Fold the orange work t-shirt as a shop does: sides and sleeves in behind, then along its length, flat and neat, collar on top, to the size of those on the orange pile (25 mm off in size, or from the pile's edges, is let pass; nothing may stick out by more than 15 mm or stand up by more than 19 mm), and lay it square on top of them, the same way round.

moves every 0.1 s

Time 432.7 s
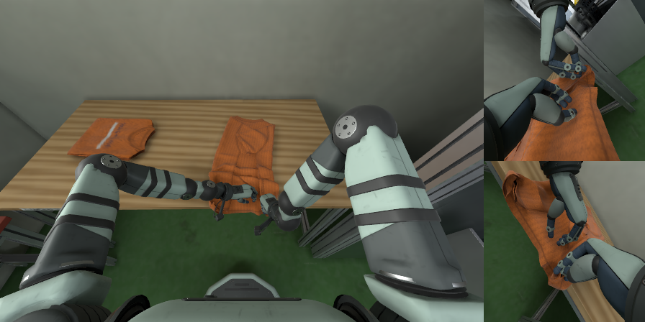C552 R520666321499600504472496596000t506539601i516528599m502544608r491533599e551554309 L506669333533594509410534475013t513474604i518448605m503448605r489447602e421584306 E500552

Lt501504502
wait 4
Lt501504500
hold
hold
hold
Lt500504501
hold
Rt510523486i499496497m502487492r499505502 L499502499
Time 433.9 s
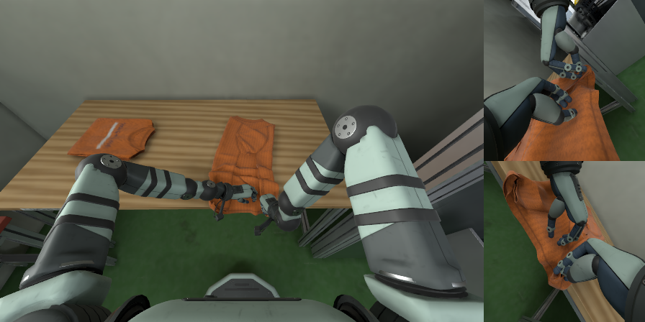C552 R520666321499600504472496596000t506539601i516528599m502544608r491533599e550554309 L506669333533594509410535475013t513474604i518448605m503448605r489447602e421584306 E500552

R500499498t508503498i502515506m501503497r497516504
R500499496t506480503i503533507m501516498r499529503
R500500495t505473504i502531505m500518498r499523501
R500500494t506470503i499528500m500517498r501516499
R500499495t502486501i499513499m500509499r501508499
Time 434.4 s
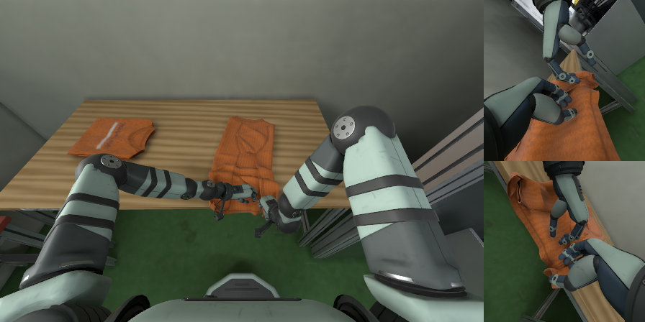C552 R520666320499600504472496596033t512516604i518561605m503563605r488561602e550555309 L506669333533594509410535475013t513473604i518448605m503448605r489447602e421584306 E500552

R500499495t501496500i499505500m500503500
R500500494i500499501
R500500494t500502500
R500500495i500499500
R500499495
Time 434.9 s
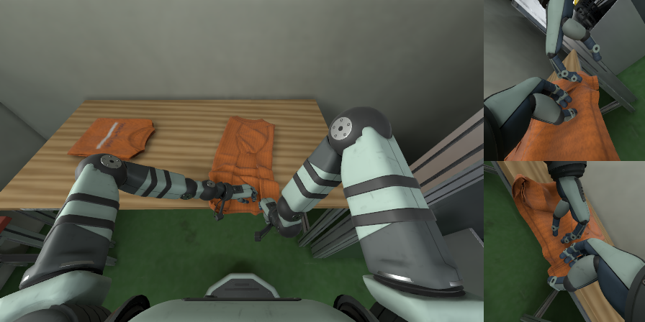C552 R520666317499600504472496596040t513513604i518565605m503566605r489566602e549555309 L506669333533594509410535475013t513473604i518448605m503448605r489447602e421584306 E500552

R500499494
R500500494
R501500494
R501499494
R501498493
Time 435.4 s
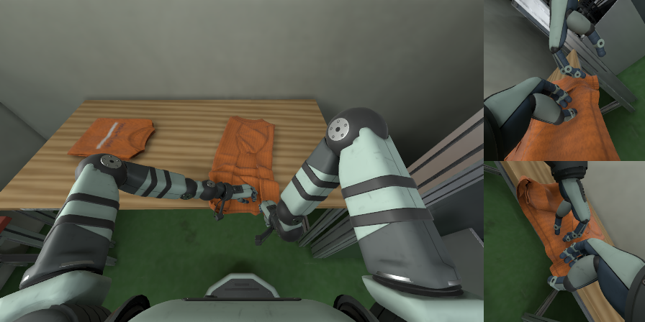C552 R520666315499600504472496596040t513513604i517565605m503566605r489566602e548556309 L506669333533594509410535475013t513473604i518448605m503448605r489447602e421584306 E500552

R501497492
R501497492
R502495492
R503492491
R504491490 Lt499505501
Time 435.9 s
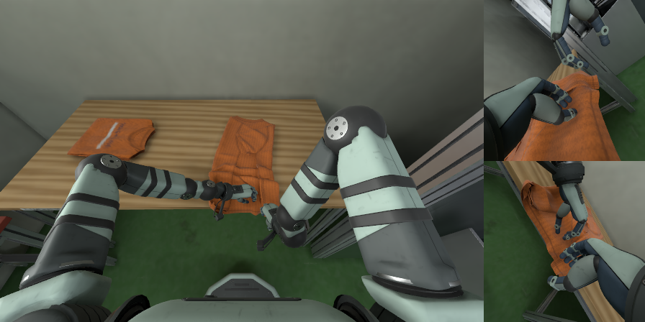C552 R521663310499600504472496596040t513513604i517565605m503566605r489566602e546555309 L506669333533594509410535475013t513473604i518448605m503448605r489447602e421584306 E500552

R504491490
R503493493500499500500
hold
hold
hold
hold
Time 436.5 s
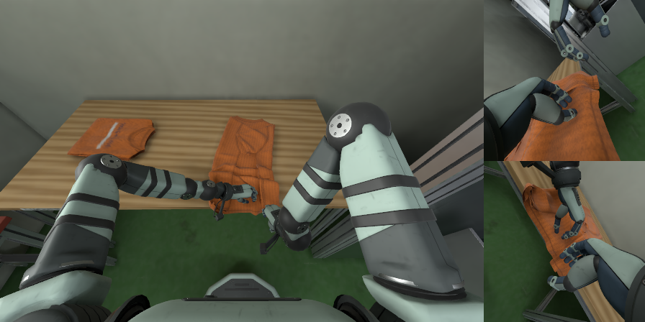C552 R522661308499600504471496596040t513513604i517565605m503566605r489566602e547552308 L506669333533594509410535475013t513474605i518448605m503448605r489447602e421584306 E500552

R500499498
L499501498t499507501i500498500m500497500r500498500
L499497498500499500500t499511500i500494500m500494500r500494500
L498493499500498500500t500516500i500491500m500491500r500491500
L498489499500497500500t500518499i500489500m500490500r500490500
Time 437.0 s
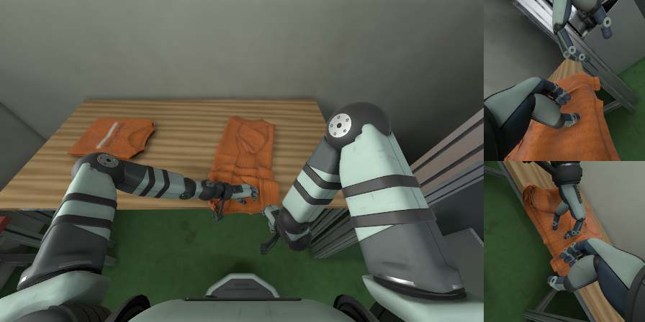C552 R522661308499600503471496596040t513513604i517565605m503566605r489566602e546552308 L505667333533594510410534473032t512485605i518441605m503441605r489440602e420583306 E500552

L497485499500496500500t501513499i500489500m500489500r500489500
L494484498500494501500t501505500i500491500m500491500r500491500
L490483498499490502500t500499500i500495500
L483483498498488503500e482486493
L477482498498486504500t500498500
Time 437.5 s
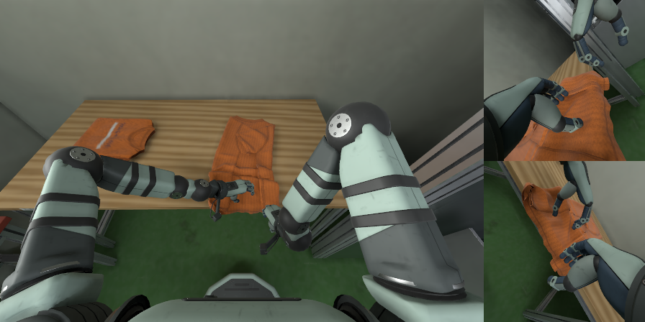C552 R522661308499600503471496596040t513513604i517565605m503566605r489566602e546552308 L499658333528595513415531457049t512492604i518430605m503430605r489430602e414575303 E500552

L472483497498485504500
L470486497498486504500
L470491497498486504500
R500500499 L472495497498486504500
L475497498497486504500
